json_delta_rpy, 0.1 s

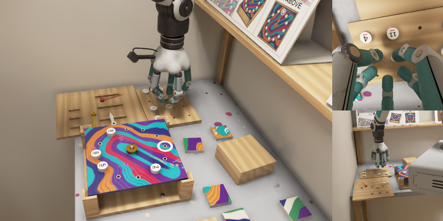R 584 -292 71, -1 1 -100, 90 -43 -1, 32, tips 0 -25 147, 23 -7 147, 14 19 146, -14 19 146, -23 -8 147. Base. Camera -54 -497 510, 77 25 -59, 35 -94 5

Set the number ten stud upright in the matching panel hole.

{"arm": {"position": {"x": 20.7, "y": -1.9, "z": -5.0}, "grip": 0.20}}
